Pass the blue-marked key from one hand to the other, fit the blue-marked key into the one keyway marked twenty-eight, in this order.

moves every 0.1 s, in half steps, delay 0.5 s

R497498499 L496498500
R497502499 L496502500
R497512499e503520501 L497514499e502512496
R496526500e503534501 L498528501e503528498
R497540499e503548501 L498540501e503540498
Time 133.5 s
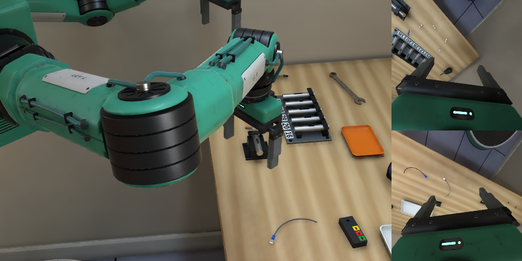C538 R522672448500600499436501577110e485596365 L511672575500600500436500577110e425654584

R497550499e505554501 L497548499e501546497
R497554499e507556500 L497554499e501548497
R496550500e505552501 L496550500e501546497
R496542500e503548501 L496542500e501542497
R497538499e503548501 L496540500e502540496
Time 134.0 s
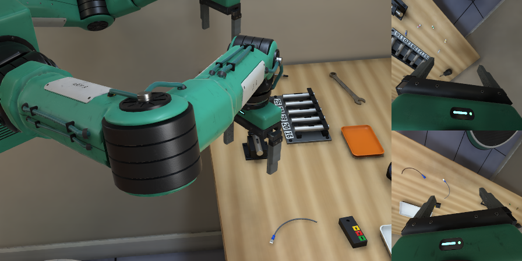C538 R522677448500600499436501577110e485599365 L511677576500600500436500577110e425657584

R497536499e503546501 L496538500e502538496
R497538499e503546501 L497538499e503538498
R497540499e503548501 L498538501e503538498
R497540499e503548501 L498538501e503540498
R497530499e500544500 L497532499e503536498
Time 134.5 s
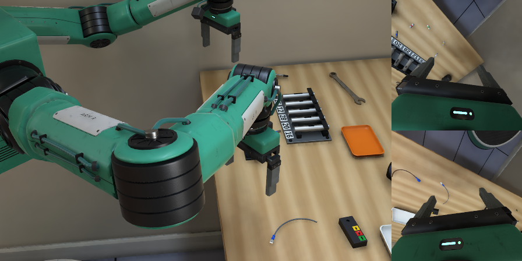C538 R522691448500600499436501577110e485612365 L511691575500600500436500577110e425670584

R496516500e500532500 L497518499e503524498
R496504500 L496504500
hold
hold
hold
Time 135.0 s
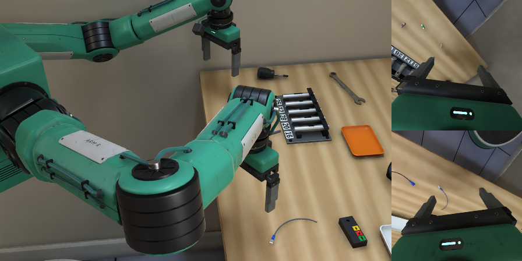C538 R522702448500600499436501577110e485624365 L511702576500600500436500577110e425682584

hold
R509498508500502500460 L508500477502512496460e506486499
R523496519500502500460 L520502451505524493460e512470500
R534496527500504500460e537516527 L533502433507532492460e516458495
R541496534500506500463e536476546 L537504421507538492460e522462478
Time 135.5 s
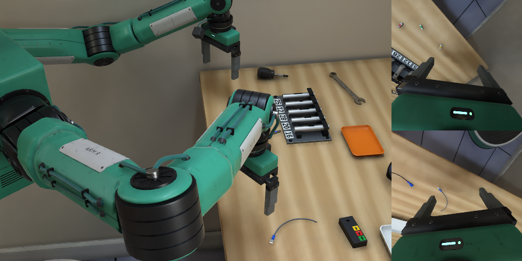C538 R521703448500600499436501577110e485627365 L511703575500600500436500577110e425685585

R545494541500506500500e537448560 L540504410508544491460e528474461
R549494548501506497500e537444569 L544504401509550488476
R551494552501508497500e537448576 L541500395514560488500
R548494555502508499500 L530496400520570486500
R546496559502508499500 L519490406526580485500
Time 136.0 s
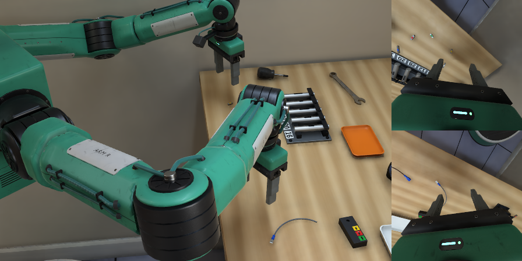C538 R528703452500600499438500579059e490630368 L517704564505600503452499588055e427680585

R541496562502508499500 L510486413530586485500
R533498564502508499500 L499484422534586487500
R527500567501508497500 L486482439539584491500
R520500571501508497500 L475480450544584493500e497472515
R511502575502508499500 L470482457547582494500e498466517
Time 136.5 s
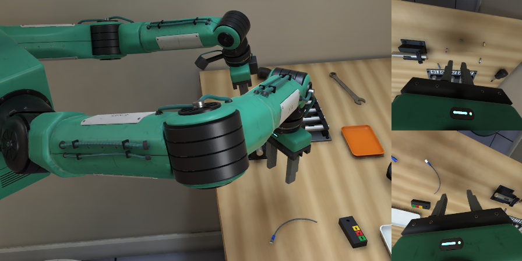C538 R541703466500600499444501583050e500617386 L527705538520597511506488599021e434675573

R501504573502508499500 L466484462550578494500e497466518
R495506572502508499500 L462486466554576497500e497458518
R488508572502508499500 L454488473559574498500
R482508573502508499500 L450488478563572501500e496454514
R477508571500506500500 L450490481567568503500e498460508
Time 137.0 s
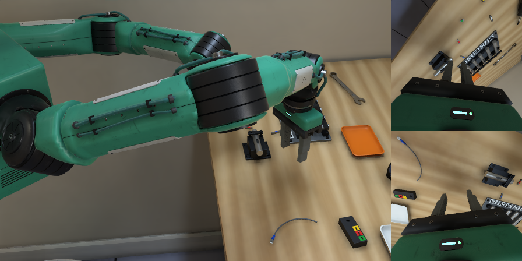C538 R550704484500600499450501587050e507611407 L525701520542588520570454555021e436670572

R473510569500506500500e511508563 L449492483569564504500e498450504
R472510567502508499500e514520552 L447494484570560506500e498434497
R469512566502508499500e514528545 L444496484573558506500
R471508558e510522545 L450496485566548506500
R477506544500504500500 L460498491553536504500
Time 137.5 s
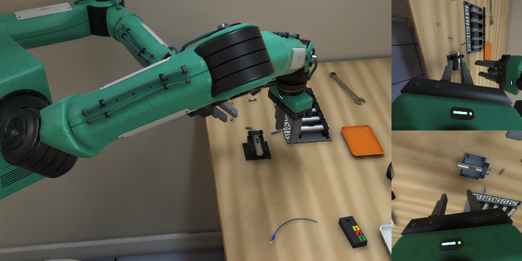C538 R548707504500600500457500590050e511609426 L513699512561574528579446469021e434658577

R484502528 L474498494534522503500
R492500514 L486498496
L495500499503502501500
hold
L498498501
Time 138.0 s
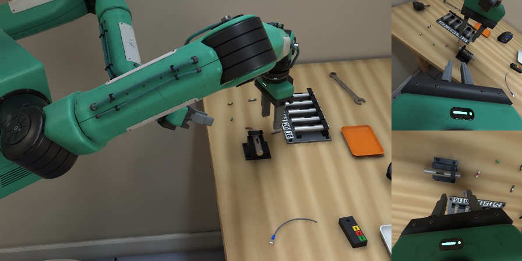C538 R541710521500600500462500592050e514613440 L500698508576556534547490412021e434641575

hold
hold
hold
hold
hold
R495496499 L496496500
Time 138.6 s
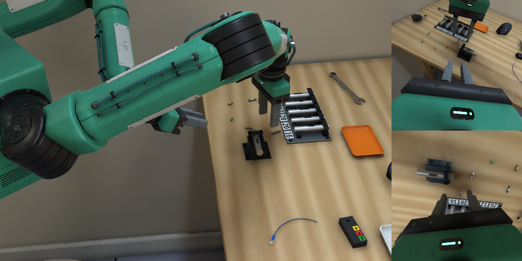C538 R539710524500600500462500593050e514613444 L498698508578553535541500409021e434637573

R495494499 L495496499
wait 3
R500512504500500500467
R505526509
R509542511501500497500e515536522
R510552513e518546519 L498498501
R505548509e514540517
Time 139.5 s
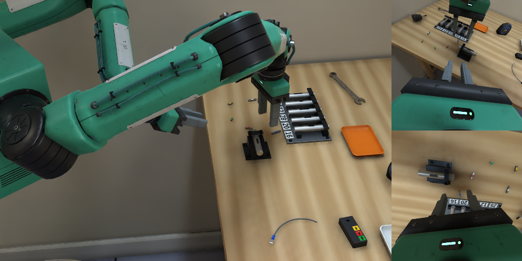C538 R539710524500600500462500593050e514613443 L498698508578553535541500409021e434636573

R500534504e510530513
R498514501
R497502499
hold
hold
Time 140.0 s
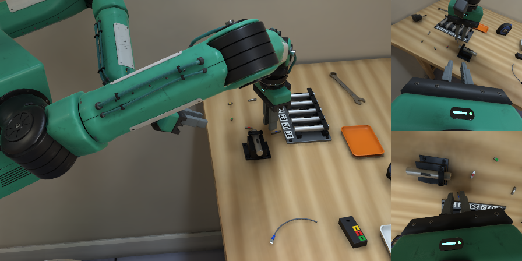C538 R541719526500600500463500593017e516619447 L498698508578553535541500409021e434636573

hold
hold
hold
hold
R497500499498500501500
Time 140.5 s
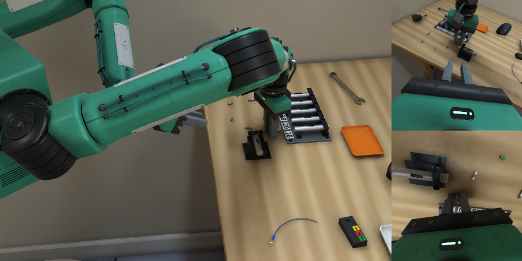C538 R542724526501600500462500593017e517622448 L498698508578553535541500409021e434636573

R496502500
R496506500
R497508499
R497508499
R497498499
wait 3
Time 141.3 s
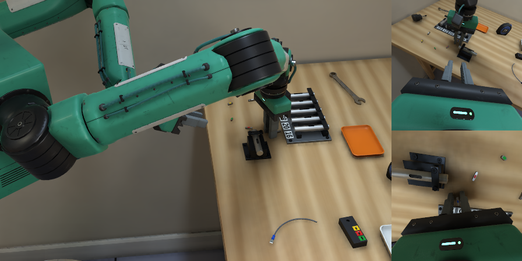C538 R541725526500600500462500593017e517623448 L498698508578553535541500409021e434636573

hold
hold
R498498501500500500483
hold
hold
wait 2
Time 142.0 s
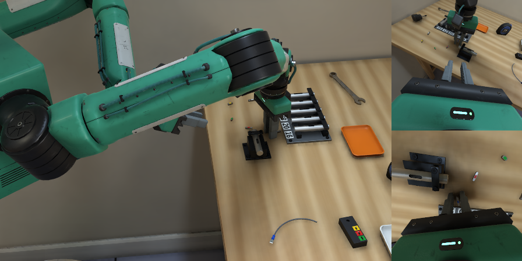C538 R541725526500600500462500593017e518623448 L498698508578553535541500409021e434636573

hold
R496472500500498500500 L505500504
R496446500500492500500 L512502509
R497444499500462500500 L519504512
R496458498500430500500 L524506514
R497476499500410500500 L531506517
R496488500500402500500 L531506517
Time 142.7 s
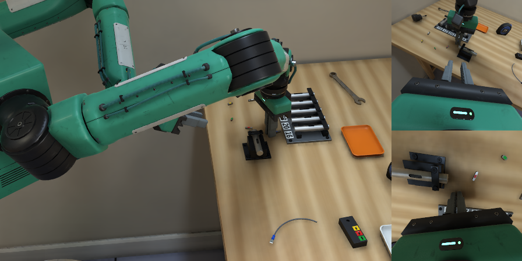C538 R542724526500600500462500593004e518623449 L498698508578553535541500409021e434636573

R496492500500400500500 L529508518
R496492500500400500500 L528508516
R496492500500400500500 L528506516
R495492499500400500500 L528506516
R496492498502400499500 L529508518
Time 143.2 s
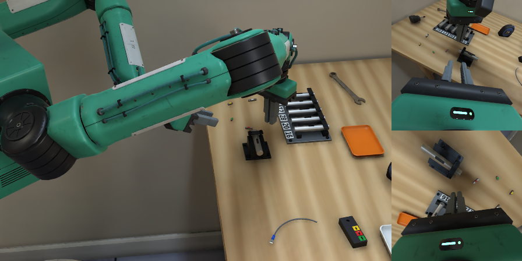C538 R541714526500600500419500559004e517621444 L505700512578553535541500409021e434638574

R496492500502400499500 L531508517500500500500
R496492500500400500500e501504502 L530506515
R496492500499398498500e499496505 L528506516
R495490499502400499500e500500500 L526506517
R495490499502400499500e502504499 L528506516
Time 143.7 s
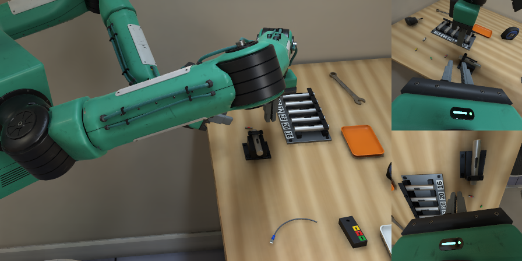C538 R541712526499600500405499469004e519625441 L514703516578553535541500409021e434640575

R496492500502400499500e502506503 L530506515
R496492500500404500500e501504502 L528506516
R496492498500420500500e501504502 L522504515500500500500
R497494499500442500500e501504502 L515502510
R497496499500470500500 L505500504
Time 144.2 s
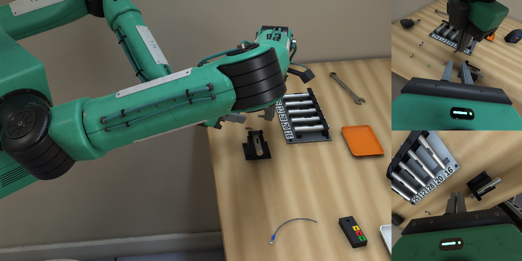C538 R540711526499600500469500405004e519625440 L523705521577553535541500409021e434642575

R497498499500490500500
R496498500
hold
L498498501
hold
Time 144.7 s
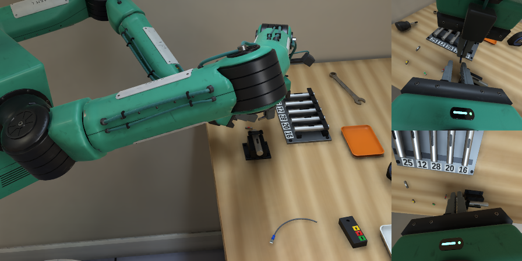C538 R540709526499600500539500408004e519626439 L529707524577553535541500409021e435645575

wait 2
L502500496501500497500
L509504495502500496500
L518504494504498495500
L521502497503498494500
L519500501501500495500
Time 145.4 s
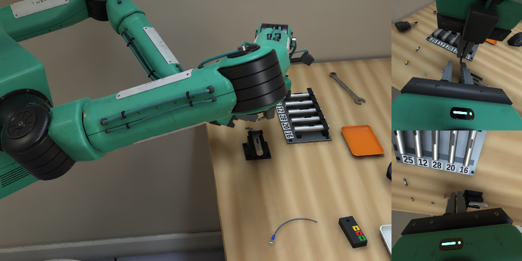C538 R540709526499600500541500409004e519626439 L530707524577553535541500409021e435645575

L513496506
L506494506
hold
hold
L497498499
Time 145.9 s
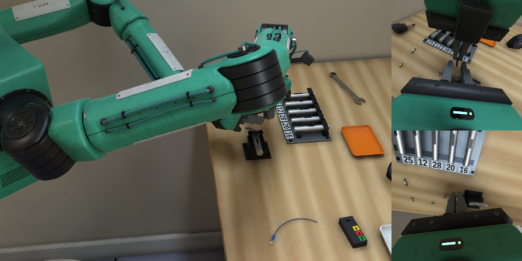C538 R540710526499600500541500409004e519626439 L534708523579549536542500409021e436647571

L497498499
hold
hold
L497498499500500500479
hold
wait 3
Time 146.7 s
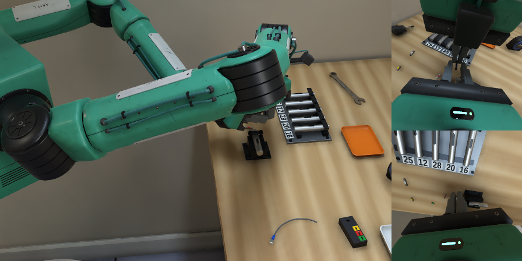C538 R540709526499600500541500409004e519626439 L536708524579549536541500409021e437647571

hold
R497496499500500500518
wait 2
R498498501
R505494504
R517488509
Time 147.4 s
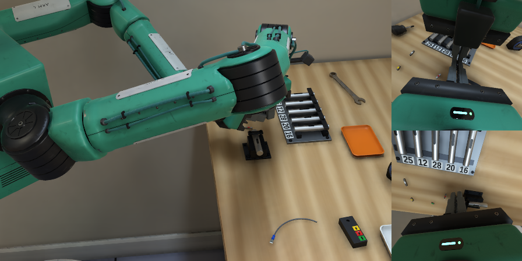C538 R540709526499600500541500409005e519626439 L536708524579549536542500409004e437647571

R525476507
R527462494
R518444471 L505492509499504503500
R501430442 L519482521498512508500
R490424423 L540480541497522518500
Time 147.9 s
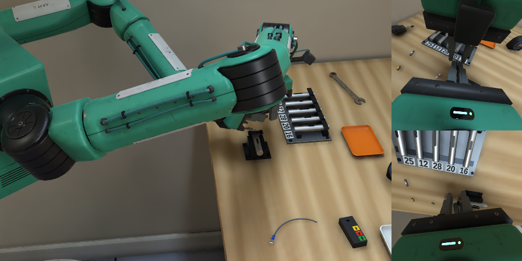C538 R541709526499600500541500409022e519626439 L536708523579549536541500409004e437647571

R485424418 L561486562494530529500
R488434431 L568502569492534530500
R490448446 L558520561491532524500
R493468467 L542530545494524517500
R494484485 L529526534495516512500
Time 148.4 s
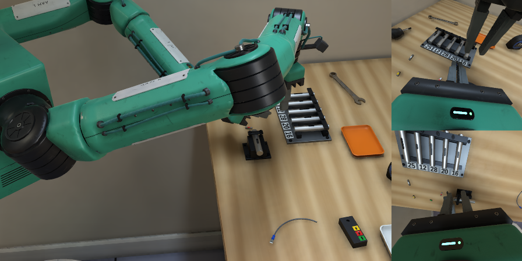C538 R546696518499600500541500409022e518622433 L539706527579553531536501407004e436646573

L515516519497510506500
L503506510499506503500
hold
R497498499
L496498498
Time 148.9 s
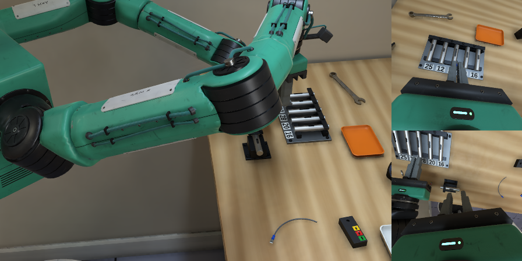C538 R544682504499600500541500409022e513618416 L555710541570571508511501401004e434649577

hold
hold
hold
L504500500
L514504501500498500500
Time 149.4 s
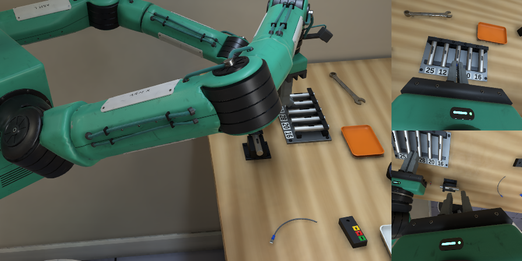C538 R544682503499600500541500409022e513618415 L556711543569572505507500400004e434652577

L524508502
L529510502
L526508501
L519504501500498500500
L510504501
L503506501
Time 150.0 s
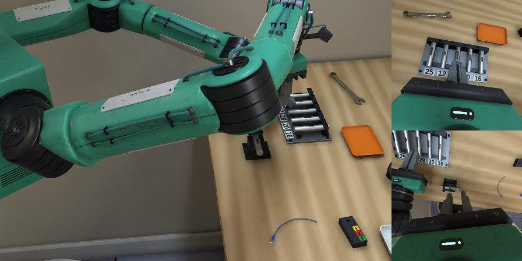C538 R544682504499600500541500409022e513618415 L558712543569573505507500400004e435654575

L503506501
L505502501
L503502501501500497500
L497504499501500495500
L496506500501500495500
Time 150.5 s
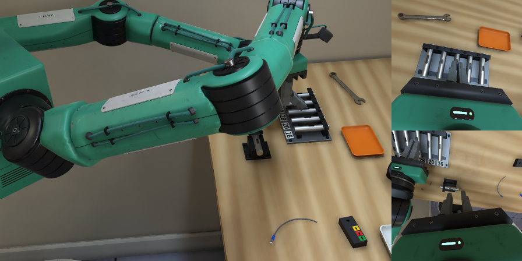C538 R544682503499600500541500409022e513618415 L565714543568573506508500400004e439659566

hold
hold
L496502498
L497500495
hold
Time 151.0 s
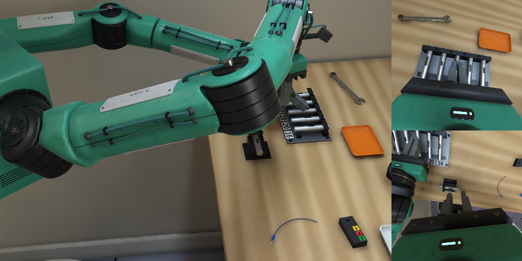C538 R543682503499600500541500409022e513618415 L567715543570571506508500400004e439660565

L497498495
hold
hold
hold
L496498498499502498510
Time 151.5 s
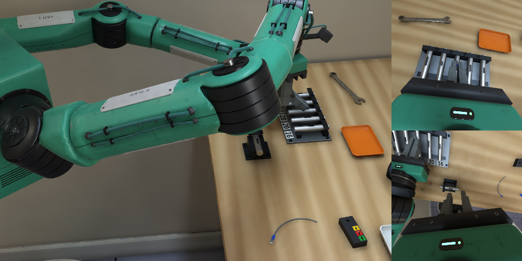C538 R544682504499600500541500409022e513618416 L567715543571570507509501400004e439660565

L497498499499502498509
L497494502
L497486502e503496494
L499486503e506498487
L503490501e505502481
L502494499
L499496498500500500487
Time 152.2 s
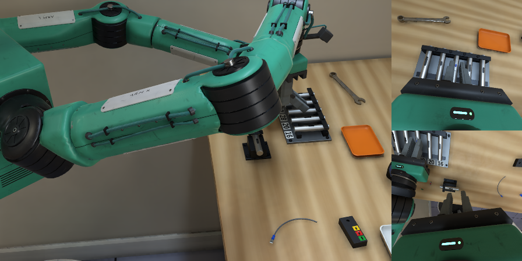C538 R544682503499600500541500409022e513618415 L567715543571570506508501400013e439660565

L497500499
L497500499
L496504500
L494504501
L495506503
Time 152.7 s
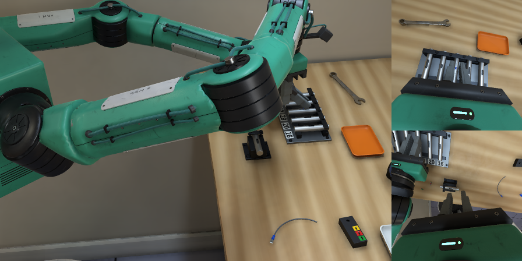C538 R544682504499600500541500409022e513617415 L568713543571570506508501400013e439658564

L497506502
hold
hold
L494484501
L489462502498500501540
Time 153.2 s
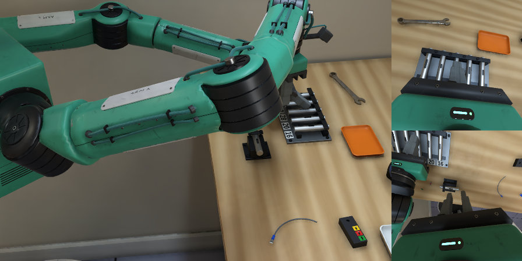C538 R544682503499600500541500409022e513617415 L568714543571570506508501400000e440659563

L471432498500500500540
L450420494500500500540
L450428497500500500526e478438545
L461450497e487460526
L480474498e493484511
